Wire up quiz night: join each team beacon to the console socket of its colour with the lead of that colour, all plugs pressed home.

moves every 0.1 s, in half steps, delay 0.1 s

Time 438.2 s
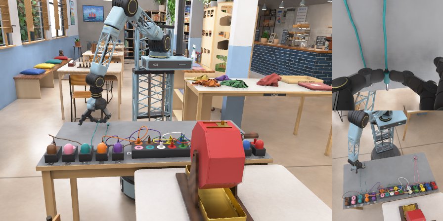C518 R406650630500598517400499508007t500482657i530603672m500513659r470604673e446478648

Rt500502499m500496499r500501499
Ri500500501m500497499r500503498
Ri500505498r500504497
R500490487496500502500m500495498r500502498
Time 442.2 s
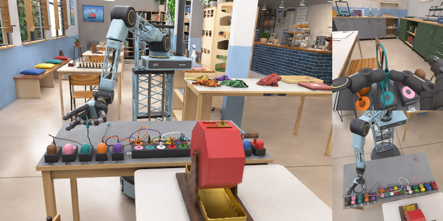C518 R413622539487522403401504514006t500483657i530595676m500512660r470595676e443499640

R503570490492500501500
R500550494494500500500
Rt500505498m500492496
R500506500t500503498m500494497
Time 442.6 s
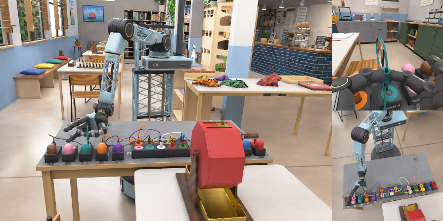C518 R413633537487517402401504514006t500483657i530595676m500512660r470595676e441512638

Ri500501500r500501500
Ri500502499r500502499
Ri500502499m500494497
Rt500507497i500505498m500489494r500505498
Rt500511494m500484490
Rt500512494i500501500m500482489r500501500
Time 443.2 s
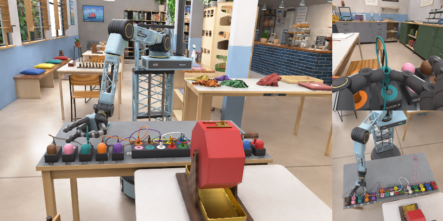C518 R413633537487517402401504514007t500482658i530597675m500512660r470597675e441512638

Ri500497501m500482489r500497501
Ri500497501
Ri500497501r500497501
Ri500498501r500498501
R500502500
R497510500499500504500
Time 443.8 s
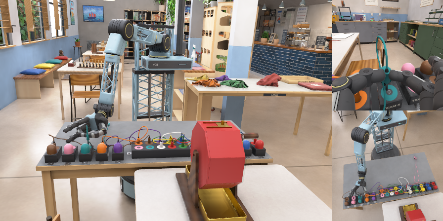C518 R413633537487518402401504514005t500483657i530596676m500512660r470596676e441512638

R496518499499500507500
R496524499498500506500
R497524500e507528492
R499526502e505526494
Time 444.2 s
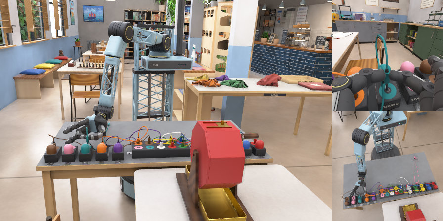C518 R412637537486516402401501514005t500483657i530595676m500512660r470595676e442517637

R501522498t500513492i500499500m500478486
R502516501t500512493m500480488r500499501
R502514501t500514492m500476485r500499500
R502514501t500516490m500473481
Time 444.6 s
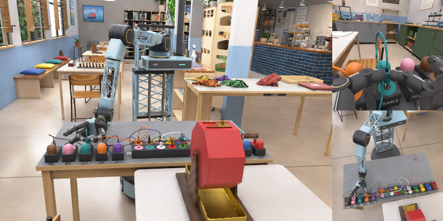C518 R412639537486515402401499514005t500484657i530594676m500512660r470595676e442519636

Rt500518488m500470478
Rt500519487m500468476
R502510501t500510495m500483491
R502508501t500499500m500499500
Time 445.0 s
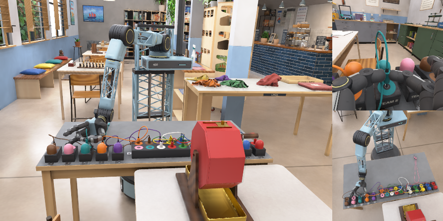C518 R412639537486515402401499514005t500484657i530594676m500512660r470595676e443519636

R502506501m500500501
Rt500499500m500500499
R503502500506498500500t500499500m500500499
R501496498512492505500t500498500m500500499
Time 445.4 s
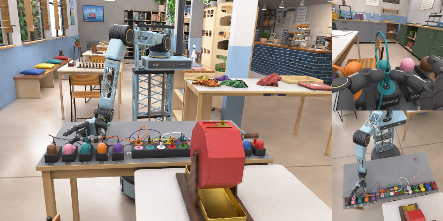C518 R412639537486516402401499514009t500482657i530594676m500514661r470594676e443518636

R501490498518486510500t500495500m500503499
R501484498518484513500t500496500m500503499
R501482496518486513500t500498500
R501484496520486514500t500501500m500501500
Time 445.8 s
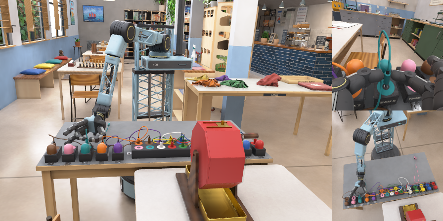C518 R412637537493526404401490504015t500479657i530594676m500517660r470594676e445511636

R500488497515488510500t500501500i500509496m500501500r500509496
R500492500i500519490r500519490
Ri500520489r500518490
Ri500516489r500516489
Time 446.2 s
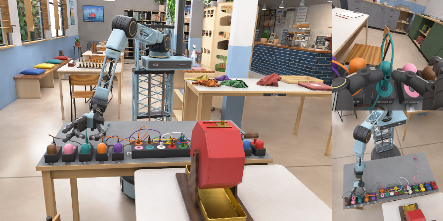C518 R412635536498533406401484497015t500479657i530603672m500518660r470603672e447507636

Rt500500501i500511491r500513490
Rt500502501i500508493m500498501r500511491
R503502500t500505500m500495500
R503504500t500505500m500495500
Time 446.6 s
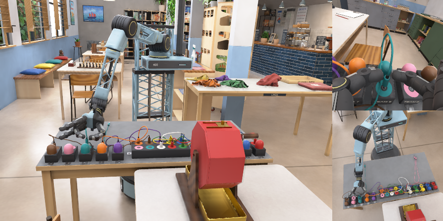C518 R412635536498534406401484497014t500480658i530618662m500517660r470623658e447507637

R503504500t500504500m500495500
Rt500504500m500499500
R500504500i500503497m500501500
R500506500t500504500
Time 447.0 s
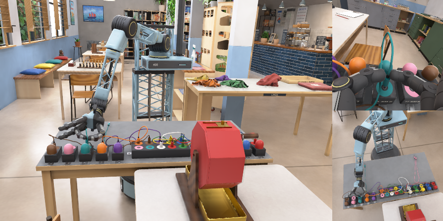C518 R413636536498534406401484497006t500485658i530622660m500514660r470624657e447508636

R500512500t500503498i500502498m500491496r500499501
R499518502t500510493i500499500m500478487r500495504
R499522502t500518487i500496503m500467476r500493506
R499524502t500521484i500494505m500464471r500492506
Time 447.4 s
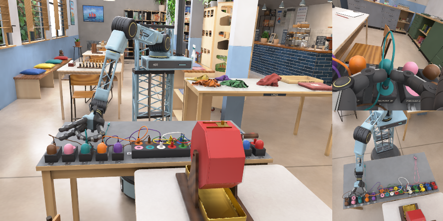C518 R413638536498533406401485497002t500487657i530618663m500513659r470622659e446510636

R499530502502500501500t500521485i500495504m500465473r500492506
R499534502i500496503r500492506
Ri500496502r500492505
R499516504i500497502r500492505
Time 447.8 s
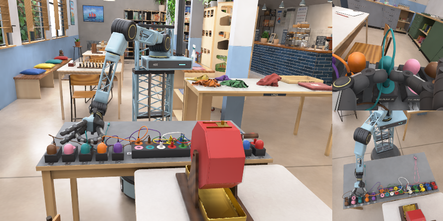C518 R412641536498533406401485497001t500488656i530611668m500512659r470612666e446512636

Ri500498501r500492505
Ri500495503r500492505
Ri500496503r500492504
R499512504t500517488i500499500m500469478r500498501
